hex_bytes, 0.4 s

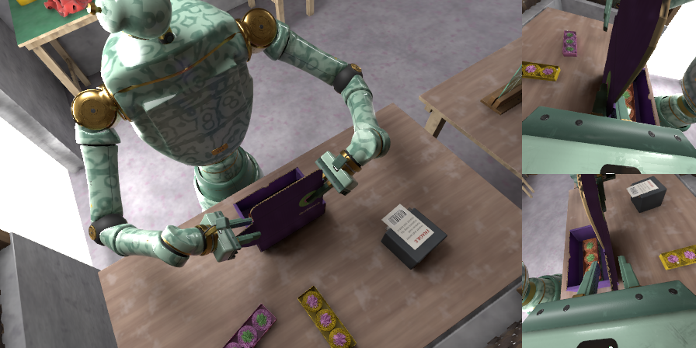R -132 753 293, 68 63 39, 50 -1 -87, 35. L 23 772 385, -76 51 -40, -46 0 89, 9. Base. Camera 945, -12 85 51, 99 14 0

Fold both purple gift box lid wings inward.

5C1723661800800800AF7800800800800800800FFF800800800
